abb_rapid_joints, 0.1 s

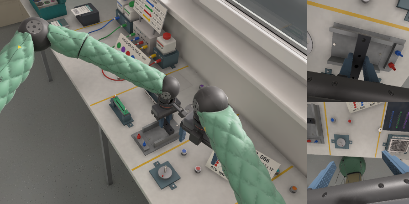R joints 122 55 -100 114 -67 97 -121, 657 -261 294, 0 0 -100, 0 -100 0, 110. L joints 113 20 -118 92 111 -70 137, 813 -19 69, 0 0 -100, -96 28 0, 24. Torso joints 506. Camera 154 -476 1072, 53 42 -74, 66 -75 4
T_ROB_R: MoveAbsJ [121.8,54.9,-99.7,114.2,-67.2,97.5,-120.7], vmax, fine, tool0;
T_ROB_R: g_MoveTo 110.0;
T_ROB_L: MoveAbsJ [112.7,19.6,-118.3,92.1,111.4,-69.8,136.9], vmax, fine, tool0;
T_ROB_L: g_MoveTo 23.8;
Set_torso [505.8];

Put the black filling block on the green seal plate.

T_ROB_L: MoveAbsJ [115.8,21.4,-117.3,93.0,113.7,-72.4,135.7], vmax, fine, tool0;
T_ROB_L: g_MoveTo 0.3;
